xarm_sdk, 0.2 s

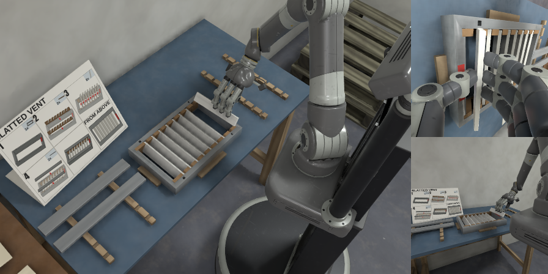R 429 -128 96, 12 66 -74, 19 72 67, 3, tips 0 -14 175, 30 12 177, 0 12 178, -30 12 178. Camera 76 880 1392, 22 -54 -81, -89 -46 6
arm.set_servo_cartesian([428.8, -128.2, 96.5, 138.0, -2.2, 167.1])
arm.set_gripper_position(14)
arm.move_thumb(0.0, -14.1, 175.1)
arm.move_index(30.3, 12.0, 177.2)
arm.move_middle(0.0, 11.8, 177.9)
arm.move_ring(-30.3, 11.8, 177.6)

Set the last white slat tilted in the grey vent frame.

arm.set_servo_cartesian([429.3, -124.9, 91.3, 138.1, -1.9, 167.1])
arm.set_gripper_position(0)
arm.move_thumb(0.0, 13.1, 160.4)
arm.move_index(30.3, -2.1, 170.8)
arm.move_middle(0.0, -4.8, 170.9)
arm.move_ring(-30.3, -2.2, 170.8)
